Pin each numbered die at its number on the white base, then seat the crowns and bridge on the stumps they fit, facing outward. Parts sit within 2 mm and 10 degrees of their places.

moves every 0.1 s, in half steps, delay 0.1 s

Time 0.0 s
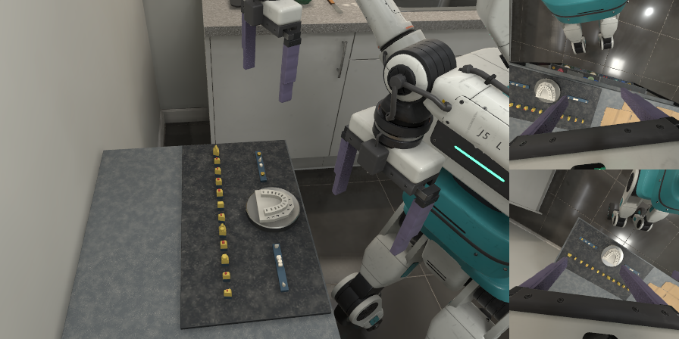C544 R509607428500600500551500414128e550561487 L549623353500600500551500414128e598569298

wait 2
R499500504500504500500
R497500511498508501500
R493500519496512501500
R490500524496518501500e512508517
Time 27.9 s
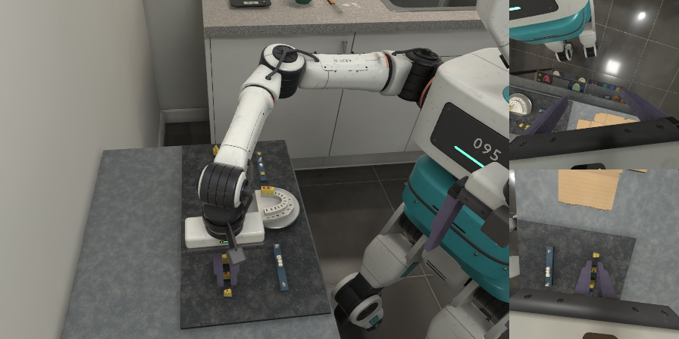C544 R491673353500600500401500487013e515598424 L580623325500600500551500414128e628575271

R501470502500498500500
R508450512500482500500
R517434528500464500500
R528436552500454500500
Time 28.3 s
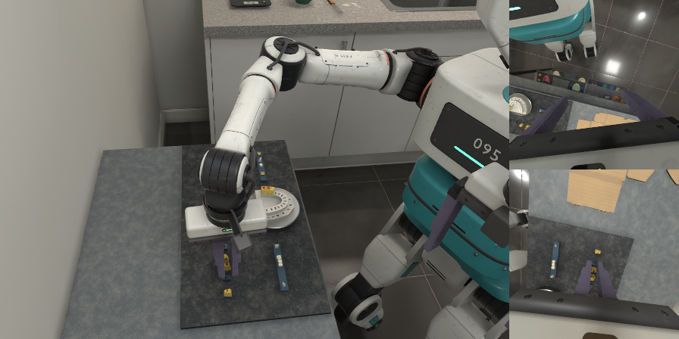C544 R493662356500600499404500474013e515593429 L580623325500600500551500414128e628575271

R538450572502450499500
R544470583502448499500
R547486588501448498500
R551496591501448498500e509500593
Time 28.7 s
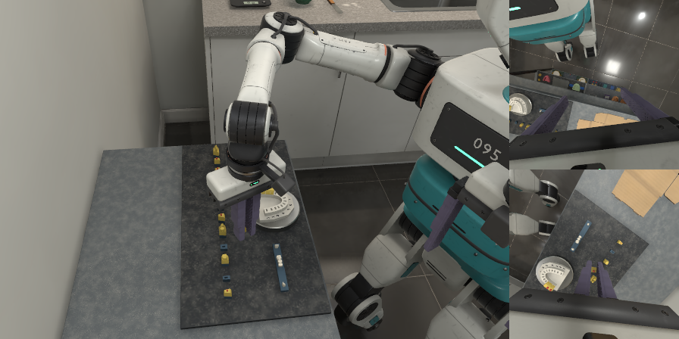C544 R502655374499600499421499439013e515591448 L580623325500600500551500414128e628575271

R551500591501448498500e515502592
R551502591503448497500
R548504590503448497500
R547510586502450499500
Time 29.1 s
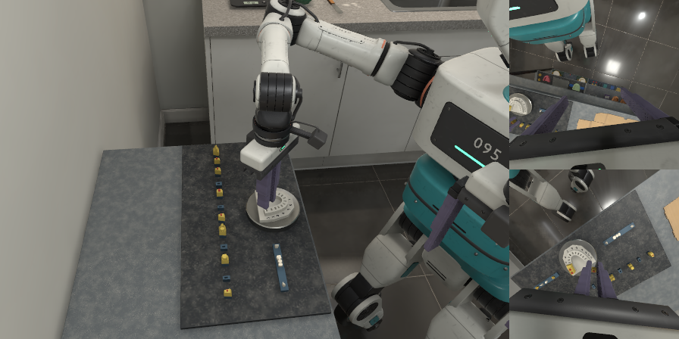C544 R513655393500600500451499413013e520592469 L580623325500600500551500414128e628575271

R543518579502454499500
R528528552501466498500
R514534525501480498500
R504524507
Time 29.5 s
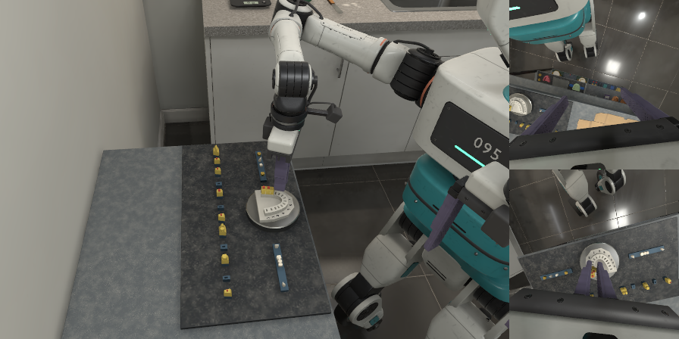C544 R520660405500600500475500403013e524597480 L580623325500600500551500414128e628575271

R501508502500498500500
R500500500
R500500500500500500500
hold
R498504501
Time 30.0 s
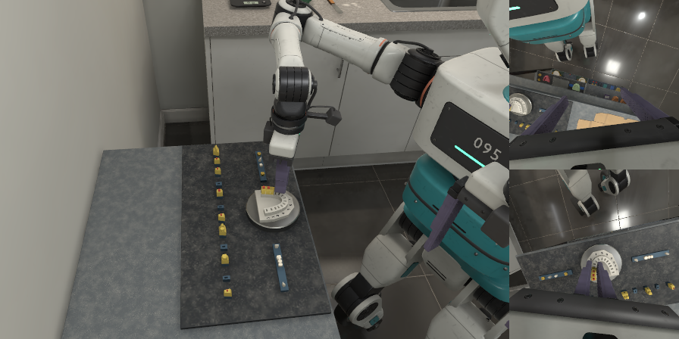C544 R520661406500600500476500403013e524598480 L580623325500600500551500414128e628575271

R498508501
R498510501
R498508501
R498506501
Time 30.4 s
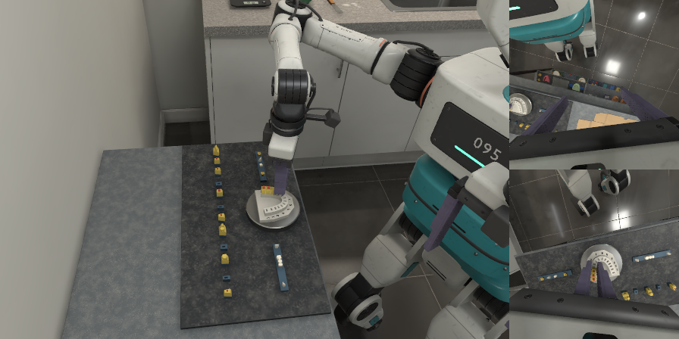C544 R519663406500600500476500403013e524598481 L580623325500600500551500414128e628575271

R500506500
R500504500
hold
hold
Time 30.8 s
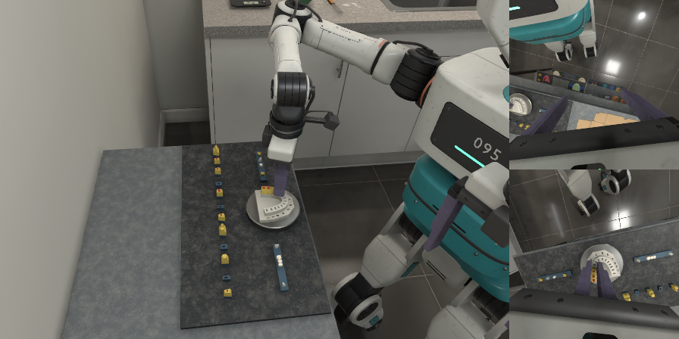C544 R519664406500600500476500403013e524599481 L580623325500600500551500414128e628575271

R500504500
R500510500
R500510500
R500508500500500500510
R500504500500500500506
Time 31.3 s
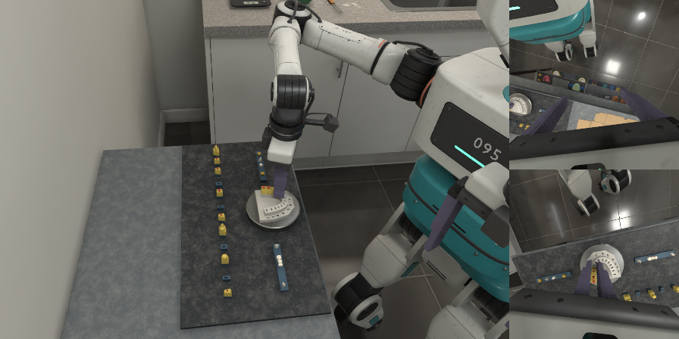C544 R519666406500600500476500403013e524599481 L580623325500600500551500414128e628575271

hold
hold
hold
hold
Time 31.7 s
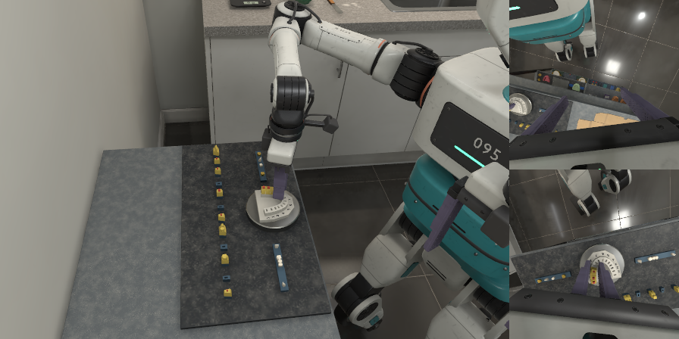C544 R519666406500600500476500403019e524599481 L580623325500600500551500414128e628575271

R500498500
R500486500
R497472503500502500504
R478468523500520500500e514488519
R454474547500542500500
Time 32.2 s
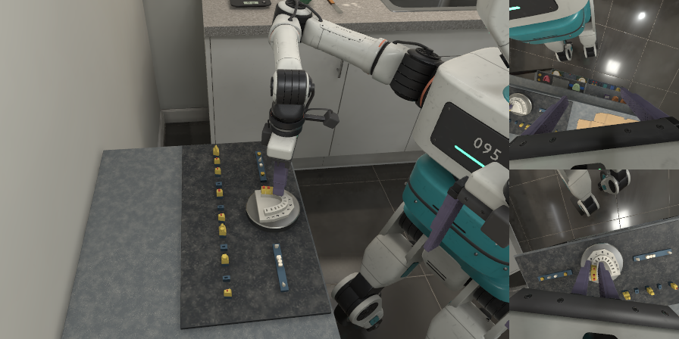C544 R517661408500600500470500405019e526598482 L580623325500600500551500414128e628575271

R436484563500554500500
R428496574500560500500
R427500576500562500500
R427500576502562499500
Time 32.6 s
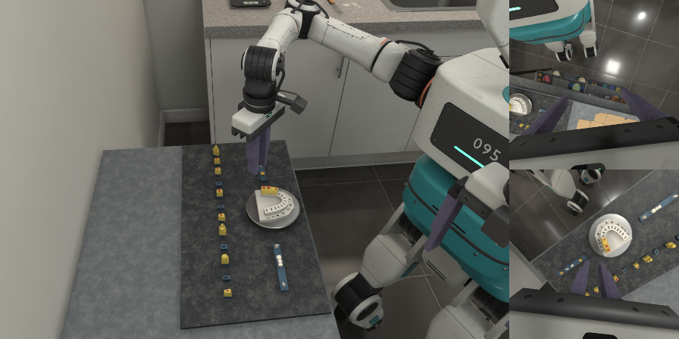C544 R502659423501600499432500427023e532601492 L580623325500600500551500414128e628575271

R424500575502562501500
R424502575502560501500
R430512573501560502500
R436524565501556502500
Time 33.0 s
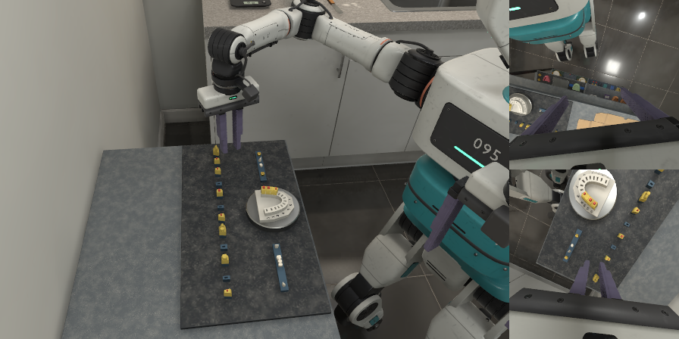C544 R486660440501600500406501466023e535603495 L580623325500600500551500414128e628575271

R456534542501542502500
R479536521502528501500
R492522507
R498508501501502502500
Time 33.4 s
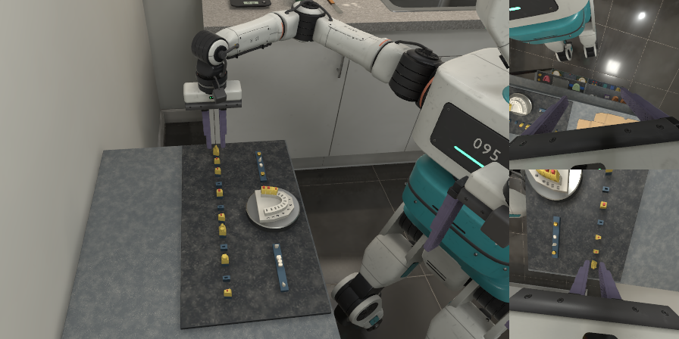C544 R480667446501600500401501488023e535605496 L580623325500600500551500414128e628575271

hold
hold
R501514498500500500500e502492499
R501528498e500496500
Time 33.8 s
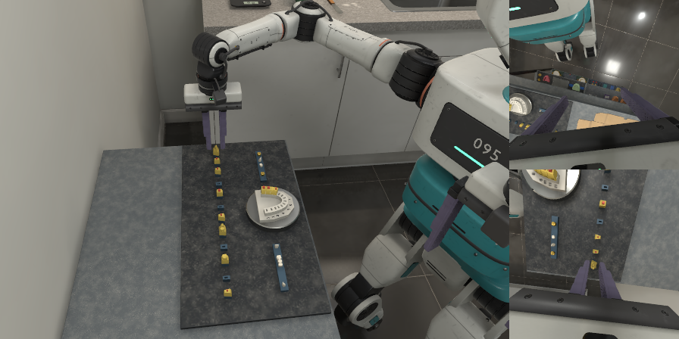C544 R480668446500600500401500488023e536604496 L580623325500600500551500414128e628575271

R499528498
R500522500
R500512500
hold
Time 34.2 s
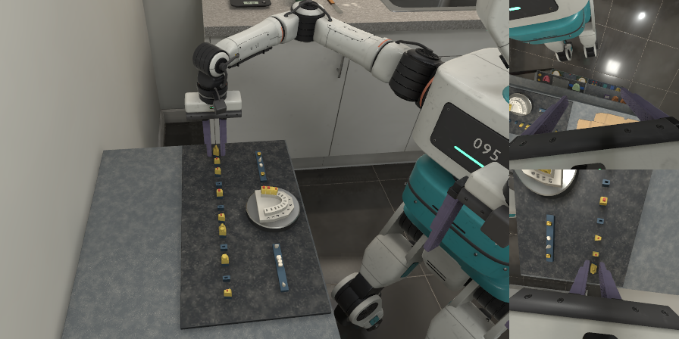C544 R480673446500600500401500488023e536605496 L580623325500600500551500414128e628575271

hold
R500500500500500500485
hold
hold
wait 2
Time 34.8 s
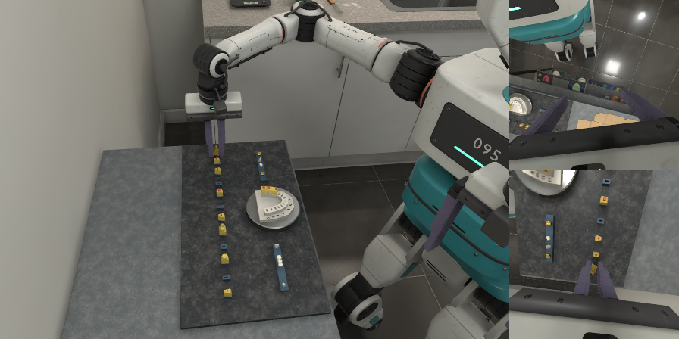C544 R480673446500600500401500488014e536605496 L580623325500600500551500414128e628575271

hold
R500498500
R500484500
R502466499500498500500
R512446490500488500500
R524434476500474500500
